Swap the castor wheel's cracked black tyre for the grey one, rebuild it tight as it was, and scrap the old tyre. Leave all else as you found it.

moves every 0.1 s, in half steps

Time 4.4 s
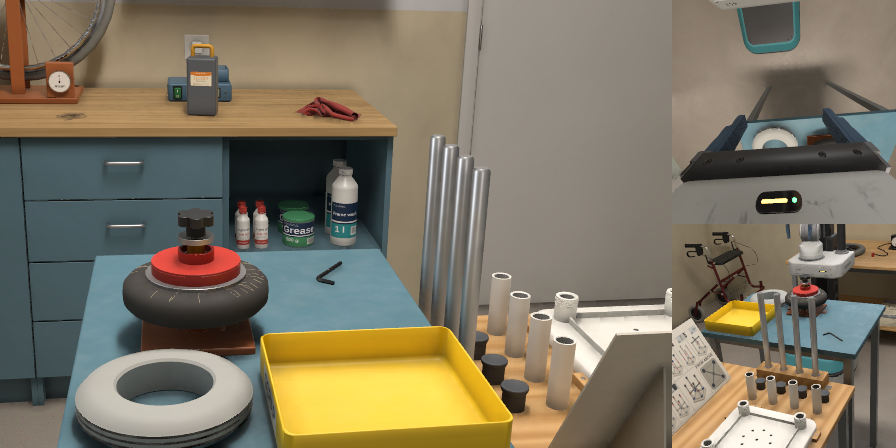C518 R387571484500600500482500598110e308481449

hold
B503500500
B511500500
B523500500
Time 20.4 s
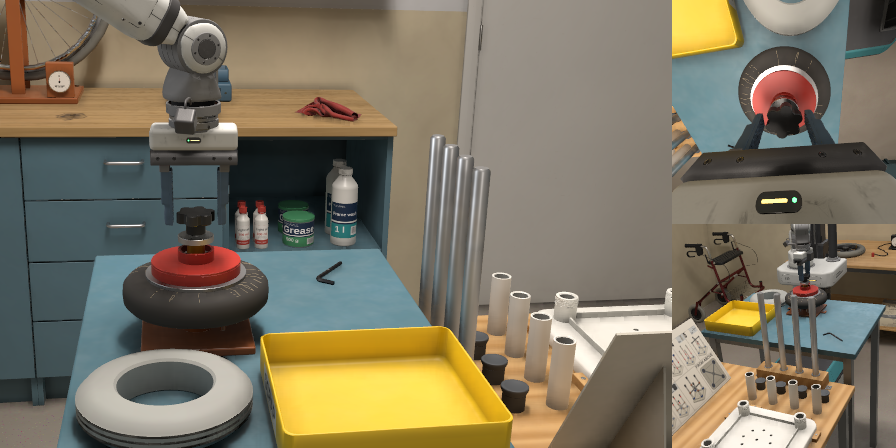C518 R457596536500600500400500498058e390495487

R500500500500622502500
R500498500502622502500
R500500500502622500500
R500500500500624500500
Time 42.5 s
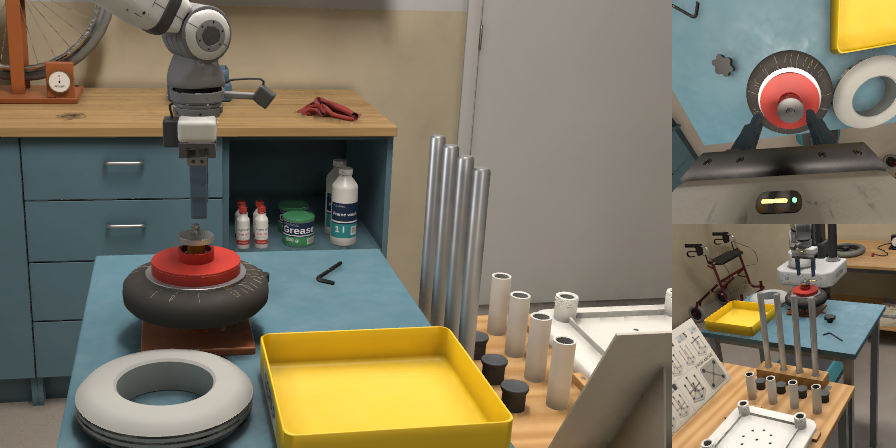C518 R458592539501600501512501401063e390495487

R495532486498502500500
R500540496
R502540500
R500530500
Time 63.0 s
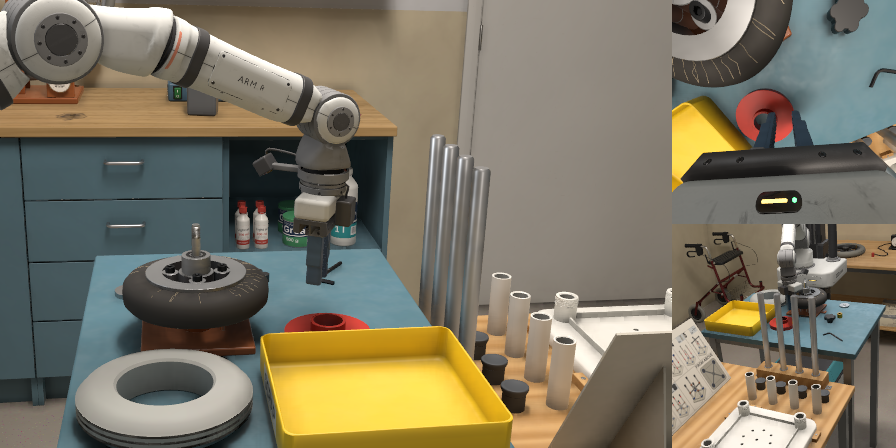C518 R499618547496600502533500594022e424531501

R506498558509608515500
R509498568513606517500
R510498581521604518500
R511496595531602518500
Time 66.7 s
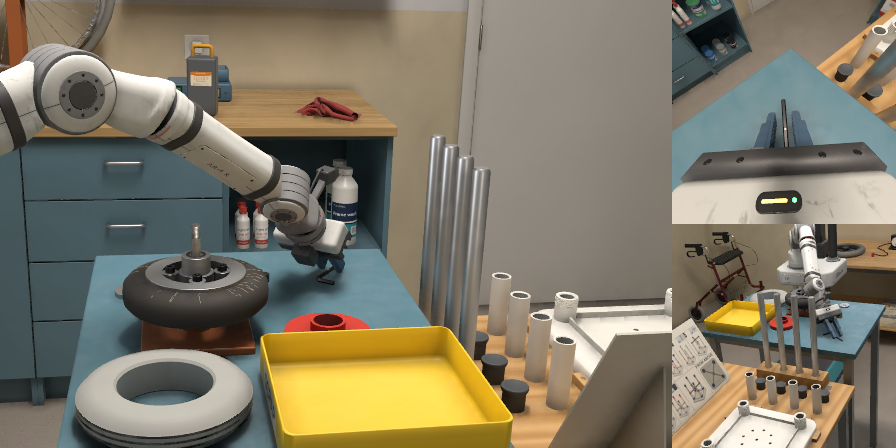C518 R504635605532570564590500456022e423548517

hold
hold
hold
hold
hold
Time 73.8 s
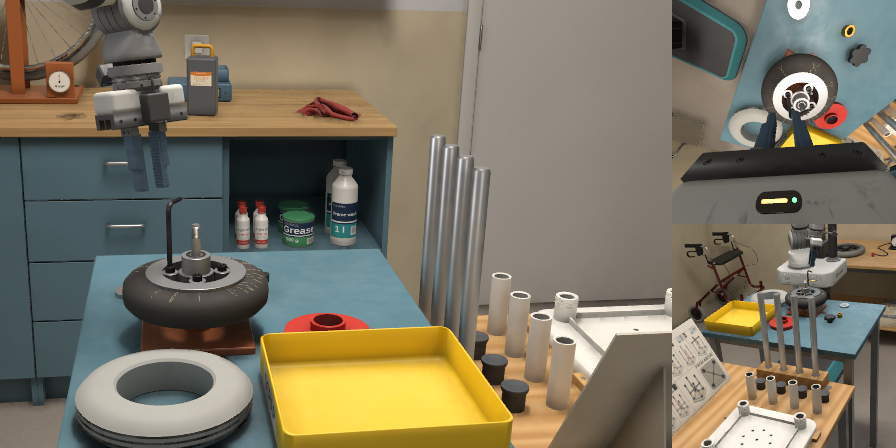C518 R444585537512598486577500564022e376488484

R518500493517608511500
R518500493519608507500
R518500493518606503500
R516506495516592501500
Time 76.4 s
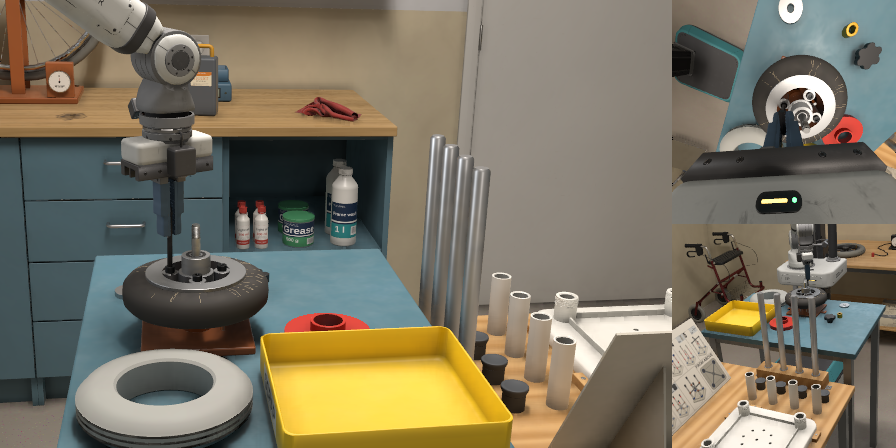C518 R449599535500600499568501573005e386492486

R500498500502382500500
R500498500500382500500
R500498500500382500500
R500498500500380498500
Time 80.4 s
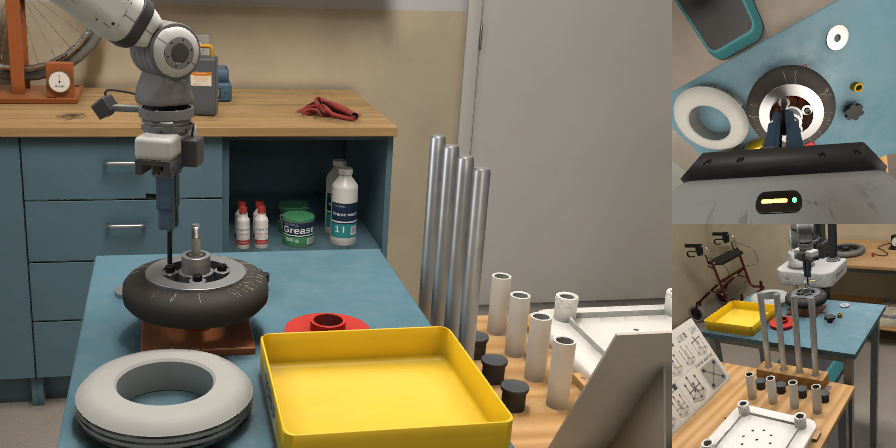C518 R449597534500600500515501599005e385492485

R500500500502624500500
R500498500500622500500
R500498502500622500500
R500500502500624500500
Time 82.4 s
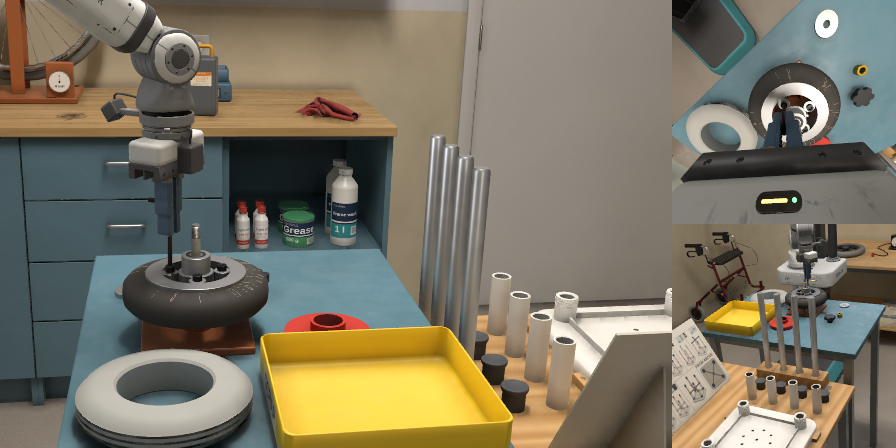C518 R449599535500600500527500596005e386492486

R500500498500376500500
R500500500500378500500
R500500500500378500500
R500498500500376500500
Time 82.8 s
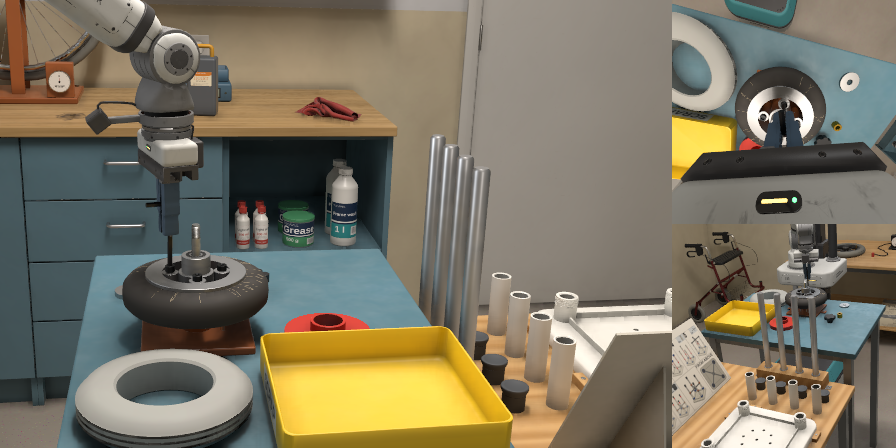C518 R449599534500600500443500582005e386492486

R500498500500376500500
R500498500500376500500
R500498500500376498500
R500498500500376498500
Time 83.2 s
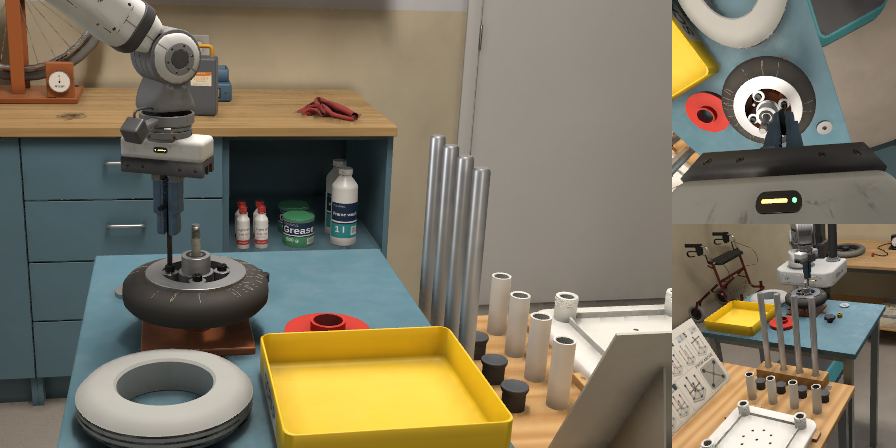C518 R449599534500600500400500508005e386492486

R500498500500376500500
R500498500500376500500
R500498500500376500500
R500498500500376498500
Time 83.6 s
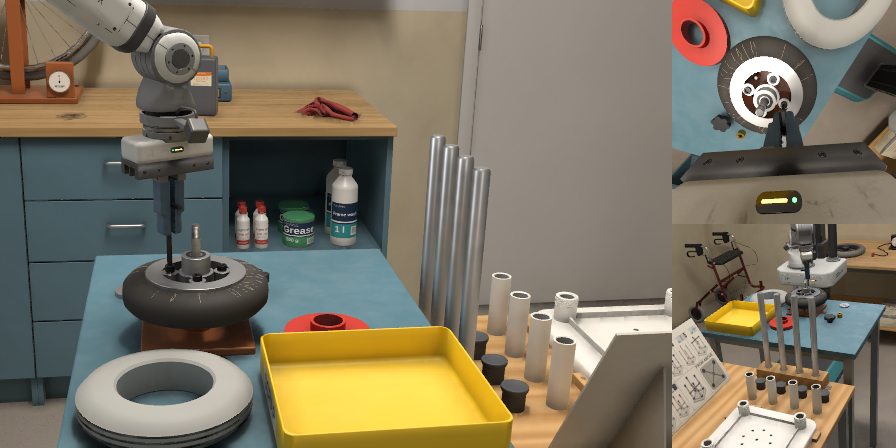C518 R449599534500600500430500428005e386492486

R500498500500376498500
R500498500500378500500
R500500500500378500500
R500498500500384500500
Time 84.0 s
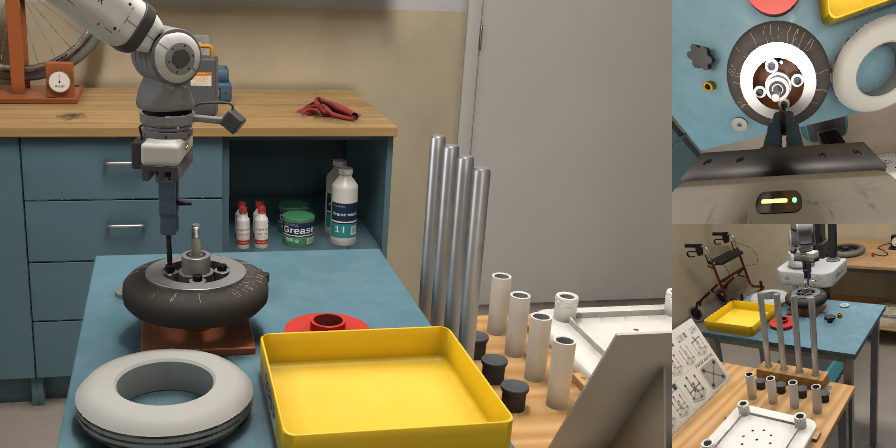C518 R449599535500600500510500401005e386492486

R500492500500424498500
R500486500500478500500
R500486500500544500500
R500494500500594500500
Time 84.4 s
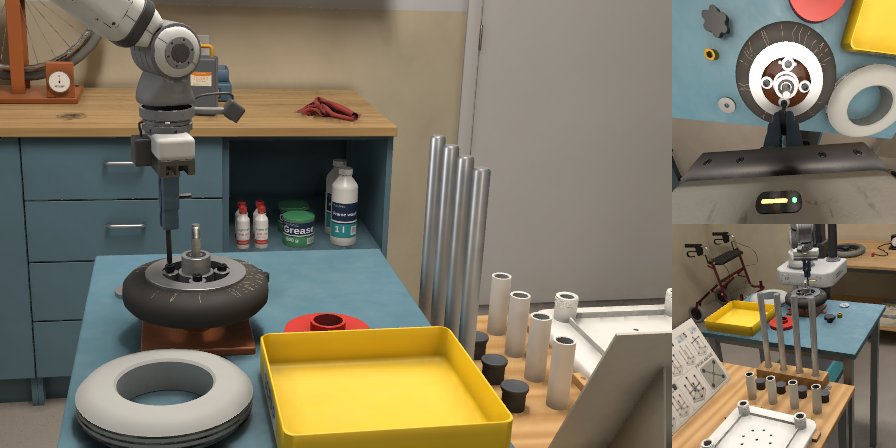C518 R449597535500600500530500405005e385492485

R500500500500618500500
R500500498500622500500
R500500498500624500500
R500500500500624500500
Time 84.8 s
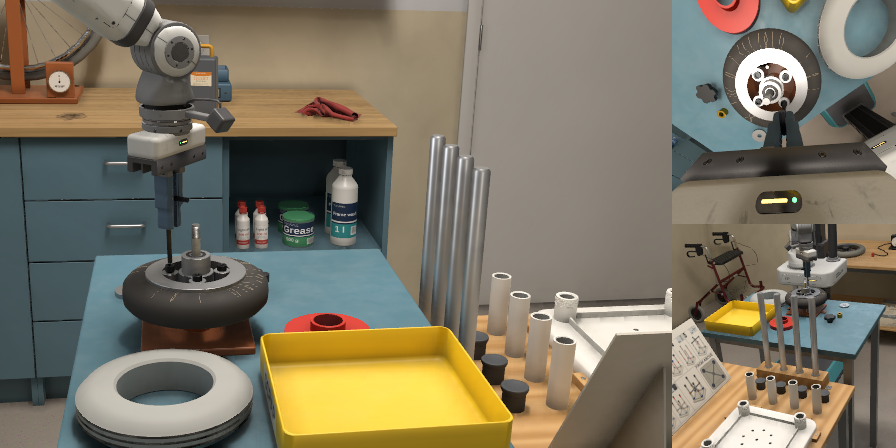C518 R449597534500600500448500415005e385492485

R498500500500624500500
R498500500500622500500
R500498500500622500500
R500498500500624500500
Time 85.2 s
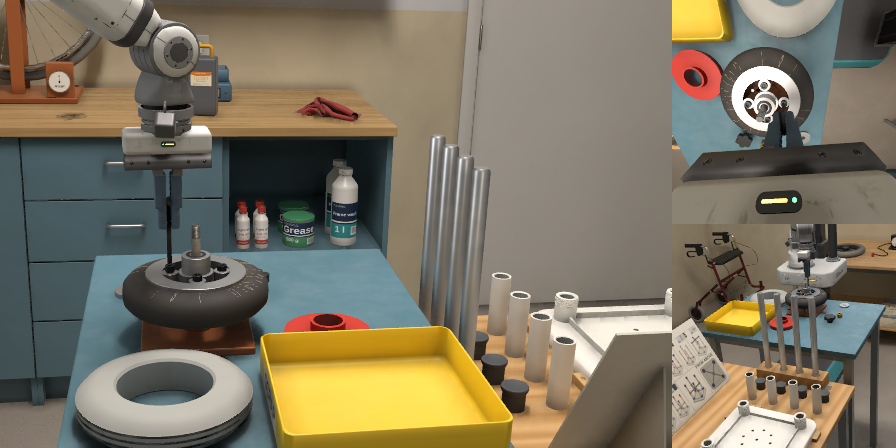C518 R449597534500600500401500485005e385492485

R500500500502624500500
R498500500502624500500
R500500500500624502500
R500498500500624502500
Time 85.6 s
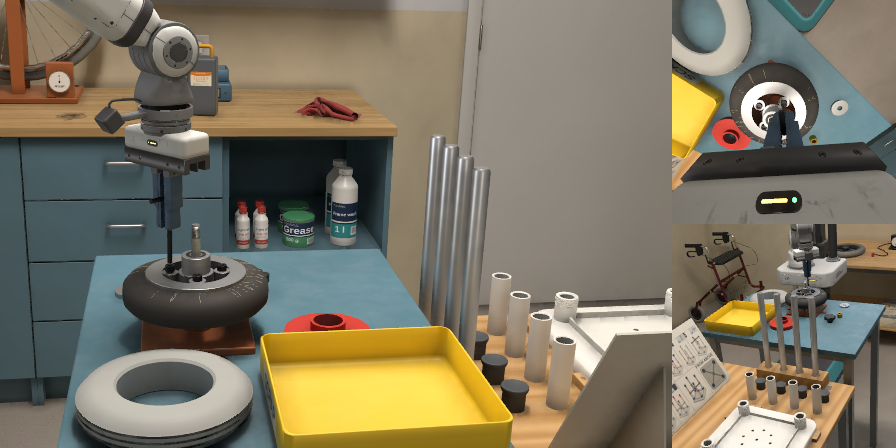C518 R449597534500600500426500567005e385492485

R500500500500624500500
R498500500500624500500
R498500500500622500500
R500500500500622500500
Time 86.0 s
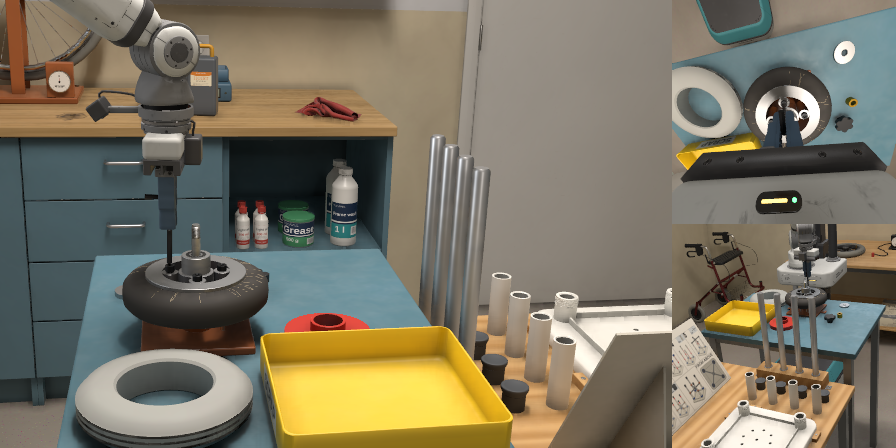C518 R449597535500600500504500600005e385492485

R500498500500624500500
R500498500502624500500
R500500500502624500500
R500500500500624500500
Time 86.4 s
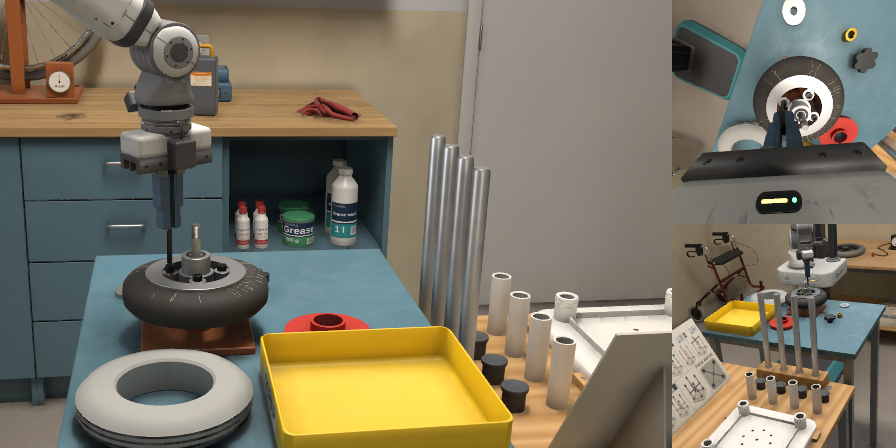C518 R449597535500600500572500569005e385492485

R500500500500624500500
R502500500500616500500
R500502500500574500500
R500504500500530500500
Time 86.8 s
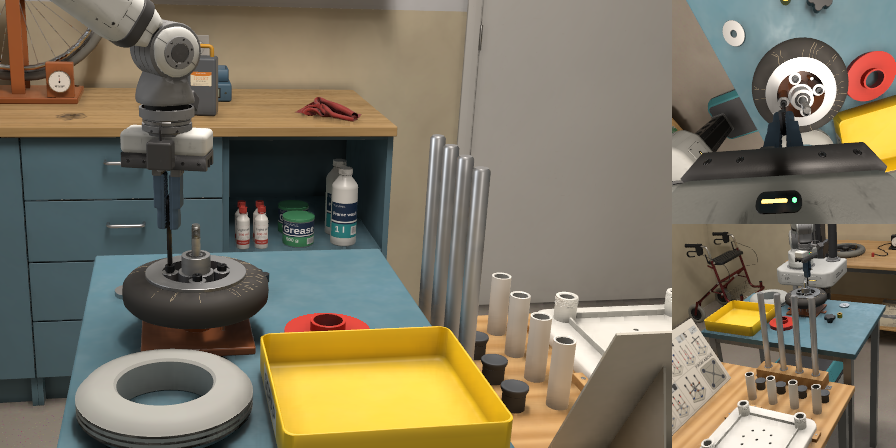C518 R449597535500600500599500490005e385492485

R500508500
R500508500
R500506500
hold
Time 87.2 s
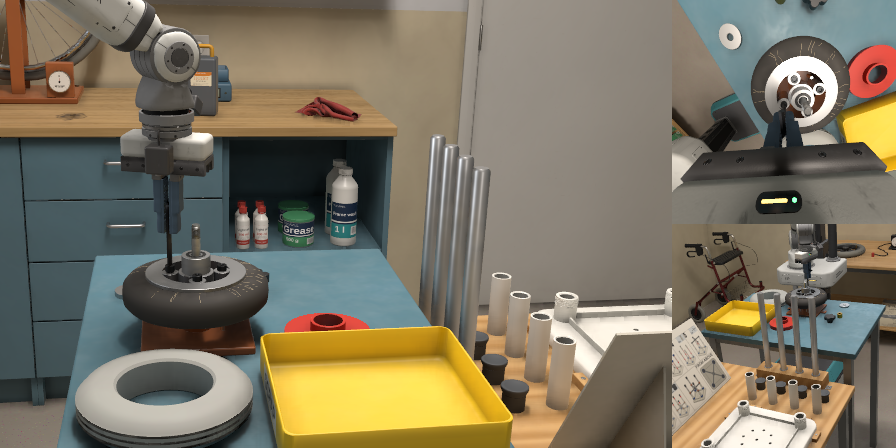C518 R449599535500600500599500487005e386492486

hold
hold
R500500500500450500500
R500500500500402500500
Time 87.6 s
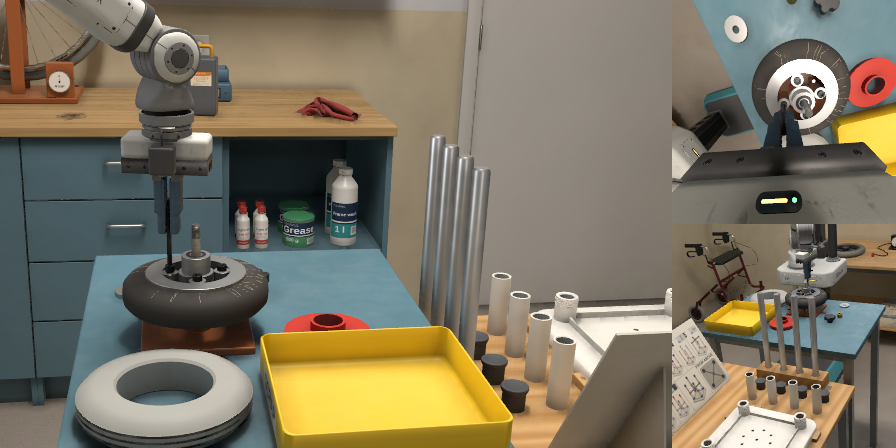C518 R449599535500600500600500510005e386492486

R500500500500378500500
R500500500500378500500
R500500500500378500500
R500500500500376500500
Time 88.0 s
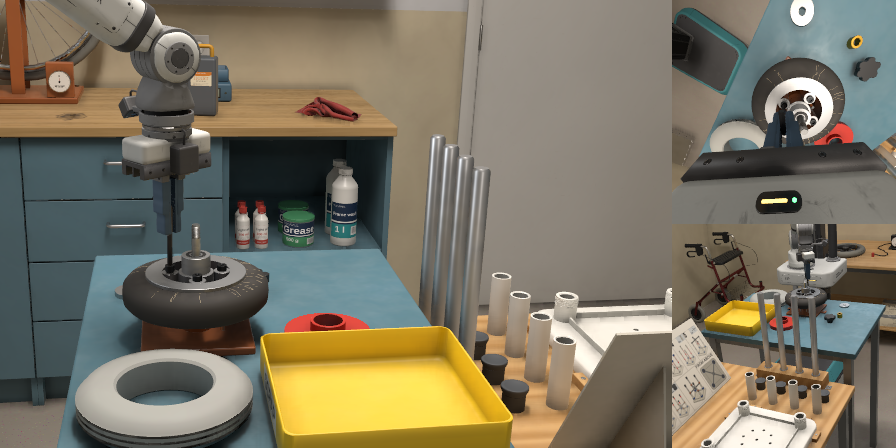C518 R449599535500600500557500582005e386492486

R500500498500376500500
R500500498500376500500
R500500498500376498500
R500500500500376498500
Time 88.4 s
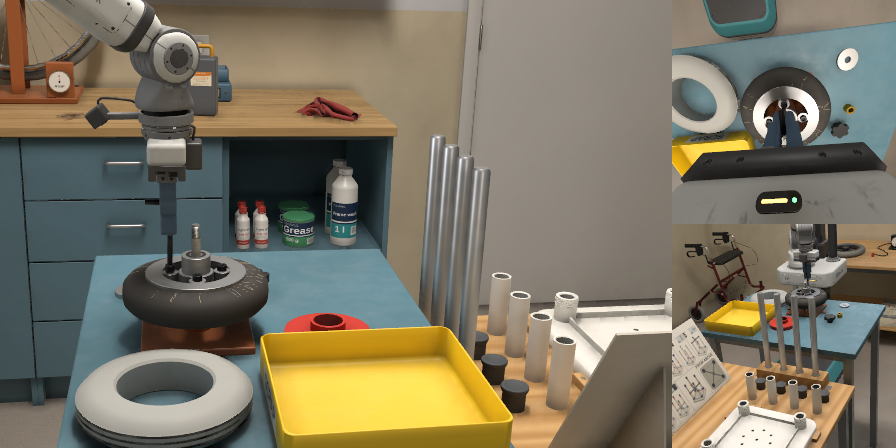C518 R449599534500600500472500596005e386492485

R500500500498376500500
R500500500498376500500
R500500500500376500500
R500500498500376500500
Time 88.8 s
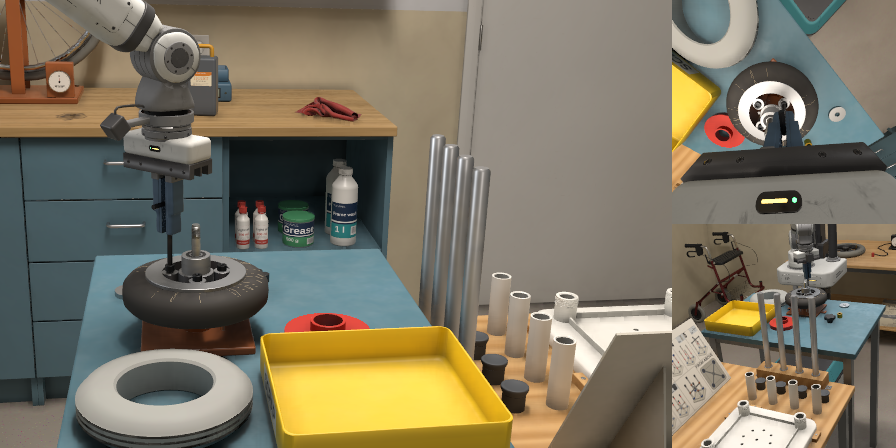C518 R449599534500600500408500540005e386492486

R500500500500378500500
R500500500500378500500
R500500500500376498500
R500500500500376498500
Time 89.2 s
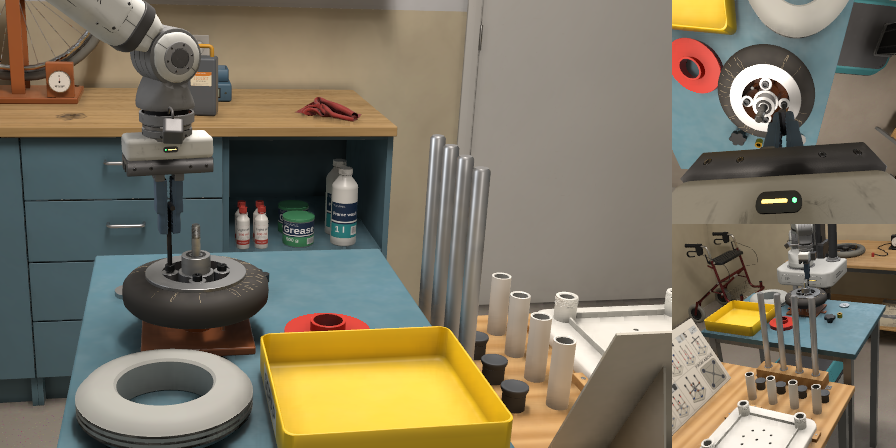C518 R449599534500600500411500455005e386492485

R500498500500376500500
R500498500500376500500
R500498500500376500500
R500500500500376498500
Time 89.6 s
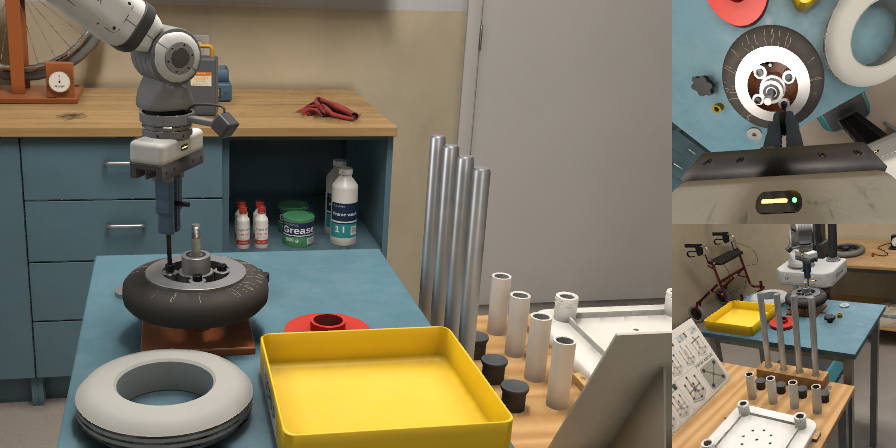C518 R449599534500600500478500403005e386492485

R500500500500376498500
R500498500500384498500
R500492500500426500500
R500486500500478500500
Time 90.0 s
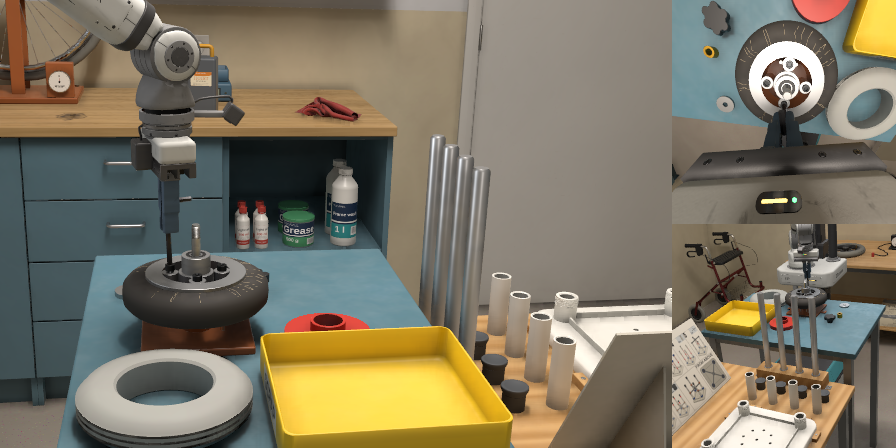C518 R449598535500600500540500409005e386492485

R500486500500544500500
R500494500500594500500
R500500500500618500500
R500500498500622500500
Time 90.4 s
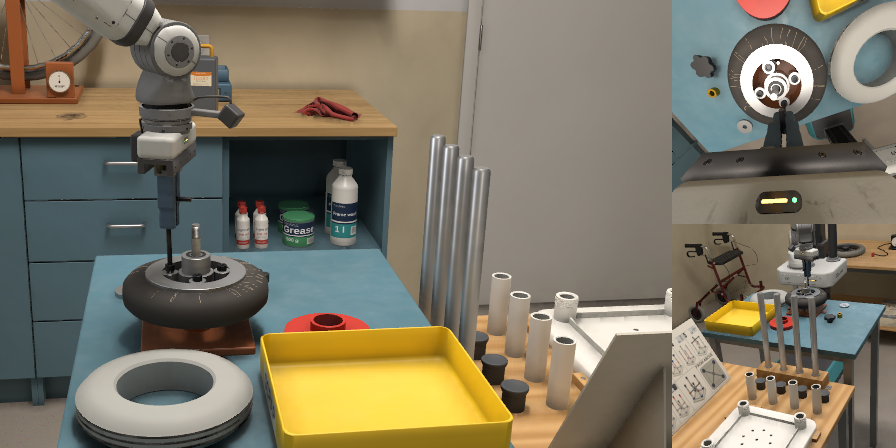C518 R449597534500600500479500402005e385492485

R500498498500624500500
R500498500500624500500
R500500500500624500500
R498500500500624500500
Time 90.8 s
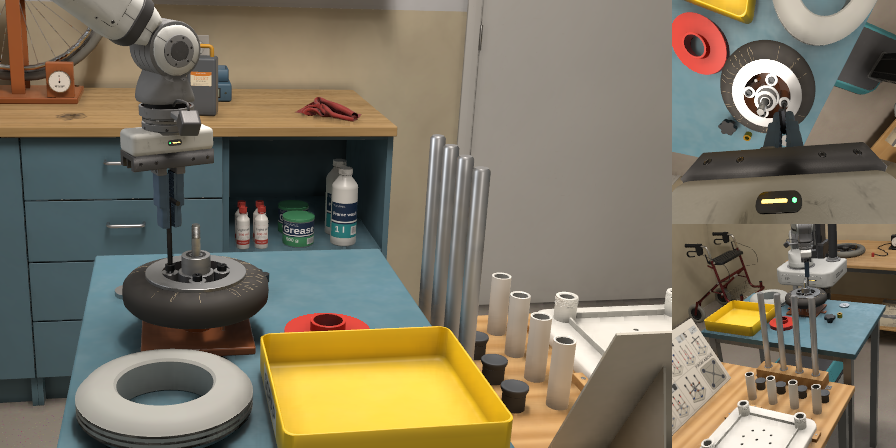C518 R449597534500600500411500455005e385492485

R498500500500624500500
R500500500502622500500
R500500500502622502500
R500500500500624502500
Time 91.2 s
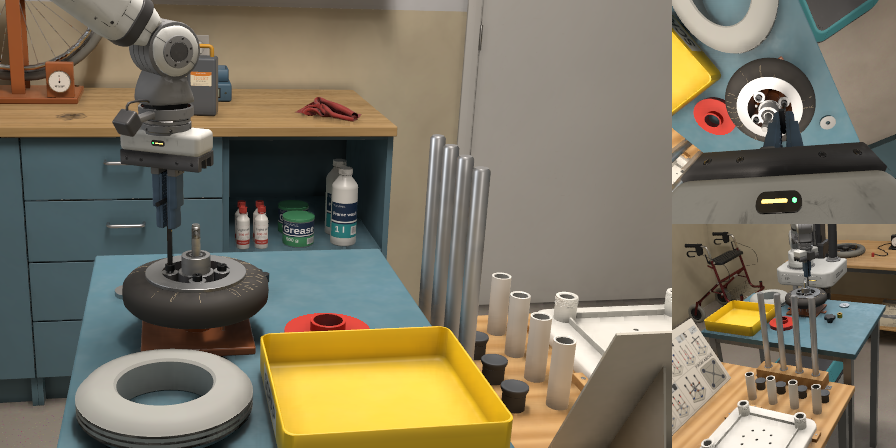C518 R449597534500600500408500539005e385492485

R500498500500624500500
R500500500500624500500
R498500500500624500500
R500500500500624500500
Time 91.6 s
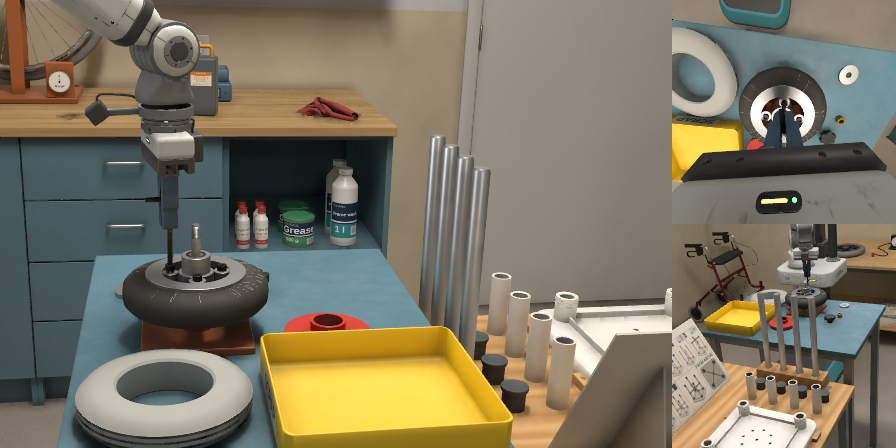C518 R449597534500600500462500592005e385492485

R500500500500624500500
R500498500502624500500
R500498500502622500500
R500500500500622500500
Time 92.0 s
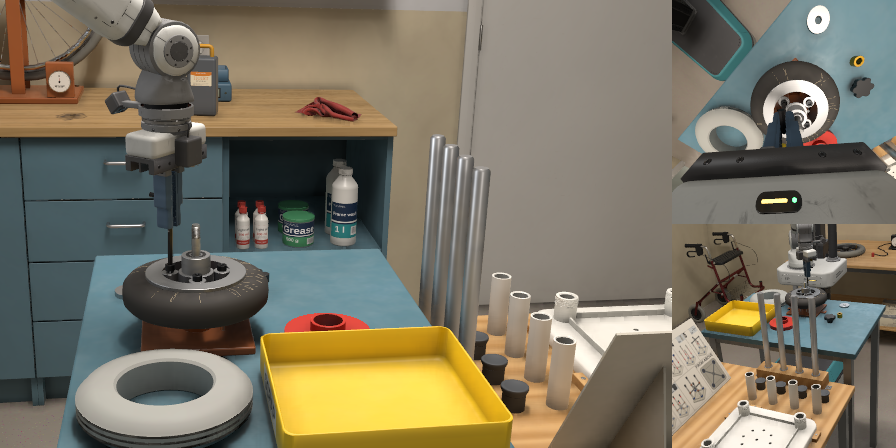C518 R449597534500600500556500583005e385492485

R500500500500624500500
R500500500500624500500
R500498500502624500500
R500500500502616500500
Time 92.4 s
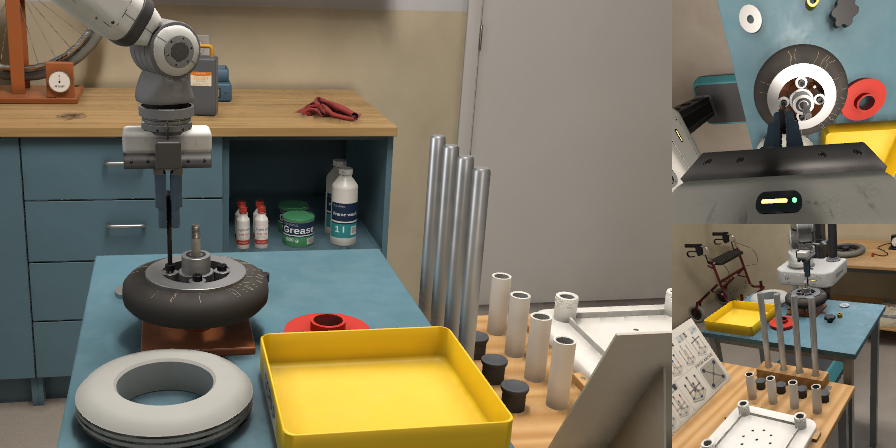C518 R449597535500600500598500521005e385492485

R500502500500574500500
R500504500500530500500
R500508500
R500512500
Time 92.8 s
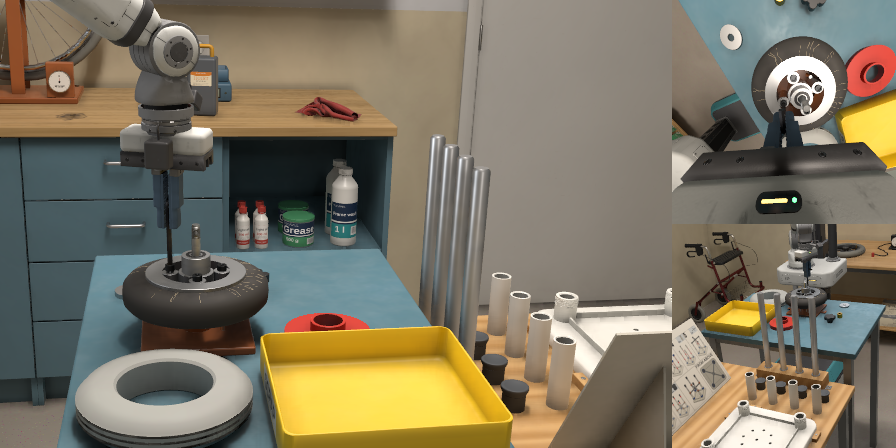C518 R449597534500600500599500487005e385492485

hold
hold
R500508500
R500502500
R498502502
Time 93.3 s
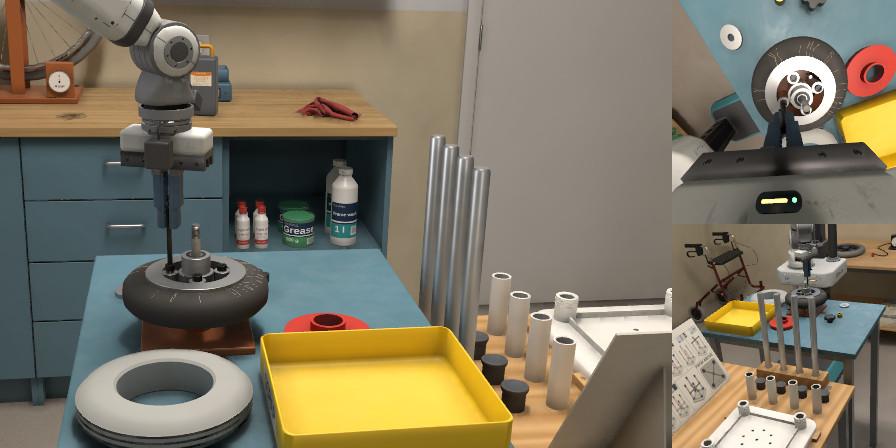C518 R449597534500600500599500487005e385492485

hold
hold
R500502500
R500506500
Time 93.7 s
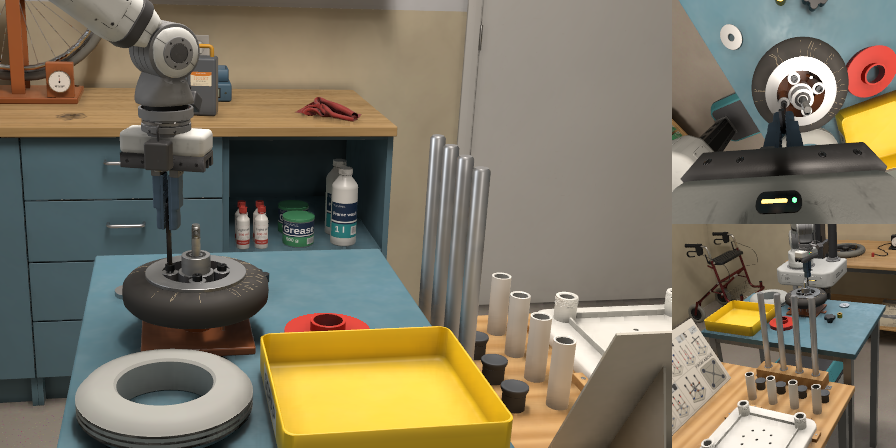C518 R449597535500600500599500487005e385492485

R500508500
hold
hold
R500502500500450500500
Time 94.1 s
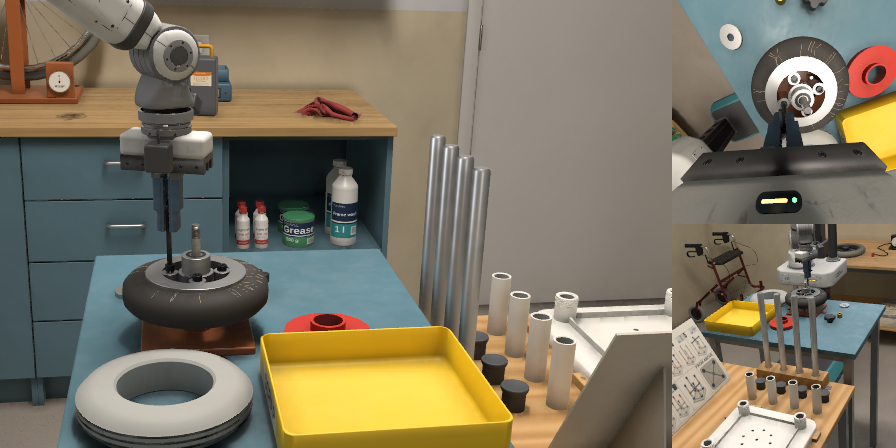C518 R449598535500600500599500490005e385492485

R500502500500402500500
R500502500500378500500
R500502500498376500500
R500502500500374500500
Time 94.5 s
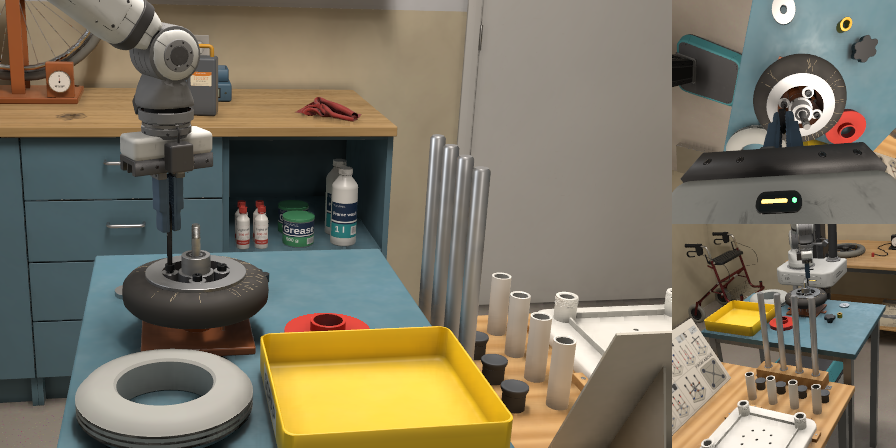C518 R449598535500600500574500568005e386492485

R500502500500374500500
R500502498500376500500
R500502500500376500500
R500502500500376500500
